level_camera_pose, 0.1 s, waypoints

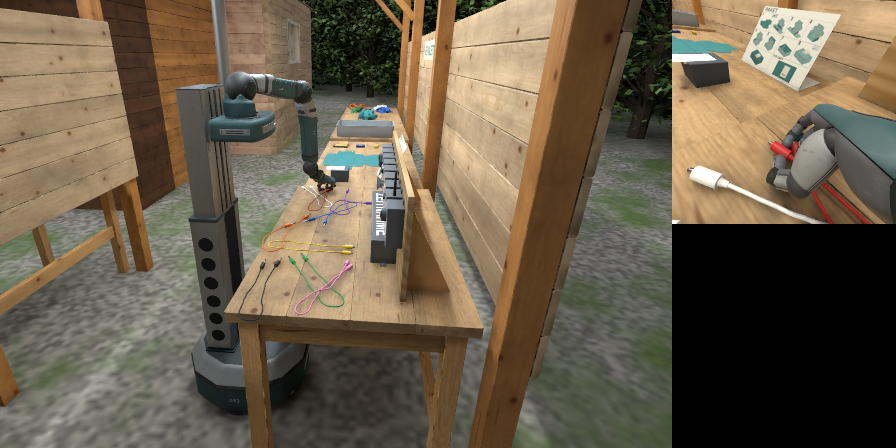R -52 670 2014, -16 86 48, 94 -1 34, 7, tips 18 31 107, 18 62 108, 6 45 63. Base. Camera 1509, 0 39 92, 100 -1 0
R487668753484586548594499534007t500500500i500500500m500500500 B500500500

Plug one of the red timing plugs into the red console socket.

R487669753483590541592500539008t500501500i499500500m500500499 B501500500
